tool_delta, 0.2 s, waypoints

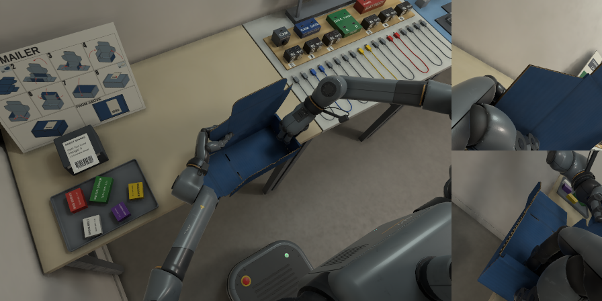R 280 890 468, 0 100 0, -86 0 -51, 4, tips 17 37 122, 24 57 124, 6 57 123, -13 40 61. L 65 824 444, 86 19 48, 48 4 -88, 0, tips 17 -40 123, 24 -54 125, 6 -53 125, -13 -53 118. Base. Camera 1791, 6 90 42, 100 -7 0

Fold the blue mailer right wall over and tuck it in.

R501503500500500503496t502513496i499491497m500494498r500501496 L500493499496499500501t505472486i498518491m500510496r500502499 B500500500
